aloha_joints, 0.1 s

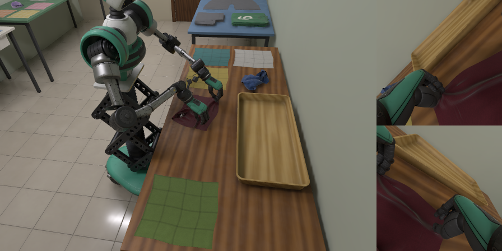R joints 29 42 -58 118 6 -81 74, 436 -129 814, 4 0 -100, 98 -20 3, 15, tips 14 31 124, 21 60 128, 3 61 126, -13 62 122, -27 64 110. L joints 37 33 -58 104 16 -67 50, 494 67 813, 3 0 -100, -98 18 -3, 0, tips 16 -53 119, 24 -56 125, 4 -51 122, -13 -51 122, -28 -53 109. Torso joints 294. Base. Camera 566 -1150 1680, -14 74 -66, 99 16 -3
[0.639, 0.576, -1.013, 1.808, 0.271, -1.166, 0.868, 0.00, 0.016, -0.053, 0.119, 0.024, -0.056, 0.125, 0.004, -0.051, 0.122, -0.013, -0.051, 0.122, -0.028, -0.053, 0.109, 0.513, 0.738, -1.015, 2.053, 0.102, -1.408, 1.298, 0.15, 0.014, 0.031, 0.124, 0.021, 0.060, 0.128, 0.003, 0.061, 0.126, -0.013, 0.062, 0.122, -0.027, 0.064, 0.110, 0.294, 0.000, 0.000, 0.000]

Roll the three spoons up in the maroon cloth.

[0.639, 0.576, -1.013, 1.808, 0.271, -1.165, 0.868, 0.00, 0.019, -0.071, 0.108, 0.020, -0.039, 0.117, 0.004, -0.047, 0.120, -0.013, -0.051, 0.122, -0.028, -0.053, 0.109, 0.502, 0.735, -1.017, 2.064, 0.097, -1.425, 1.310, 0.23, 0.015, 0.027, 0.124, 0.021, 0.069, 0.126, 0.004, 0.067, 0.126, -0.013, 0.068, 0.122, -0.027, 0.069, 0.110, 0.294, 0.000, 0.000, 0.000]
